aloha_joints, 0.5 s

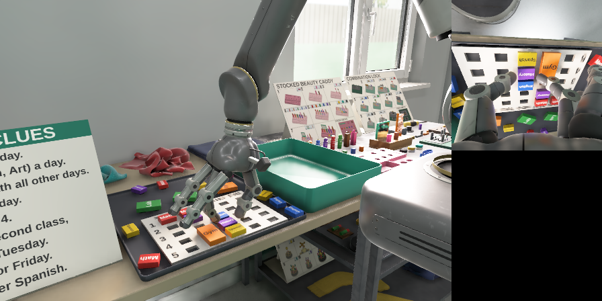R joints -19 22 5 130 8 27 -83, 436 205 52, 3 16 -99, 5 99 16, 40, tips 0 -33 176, 30 118 162, 0 31 179, -30 117 163. Torso joints 721. Base. Camera -83 562 387, 79 -54 -29, -57 -82 -3
[-0.339, 0.378, 0.081, 2.269, 0.136, 0.480, -1.455, 0.26, 0.000, -0.033, 0.176, 0.030, 0.118, 0.162, 0.000, 0.031, 0.179, -0.030, 0.117, 0.163, 0.721, 0.000, 0.000, 0.000]

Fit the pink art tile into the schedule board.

[-0.200, 0.443, 0.107, 2.094, -0.021, 0.675, -1.771, 0.28, 0.000, -0.033, 0.176, 0.030, 0.124, 0.158, 0.000, 0.032, 0.178, -0.030, 0.124, 0.157, 0.721, 0.000, 0.000, 0.000]
